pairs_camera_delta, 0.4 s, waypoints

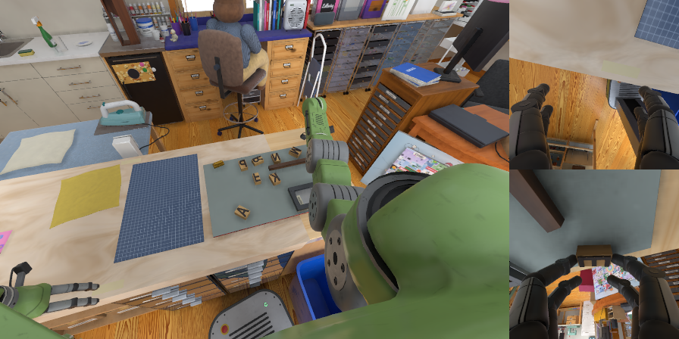R 345 -92 917, 45 58 67, 8 -78 62, 47, tips 18 -31 147, 18 32 147, -18 28 146, -18 -28 146. L -499 360 493, 0 62 78, 90 -34 27, 126, tips 18 74 147, 18 -74 147, -18 -74 147, -18 74 147. Base. Head -26 51. Camera 700, 0 -62 -78

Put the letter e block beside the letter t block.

R: position x=+0 y=-2 z=-3 grip=-17 thumb thumb_x=+0 thumb_y=+12 thumb_z=-3 index index_x=+0 index_y=-16 index_z=-3 middle middle_x=+0 middle_y=-12 middle_z=-3 ring ring_x=+0 ring_y=+12 ring_z=-3 | L: position x=+0 y=+0 z=+0 | base forward=+0 left=+0 turn_left=+0.0
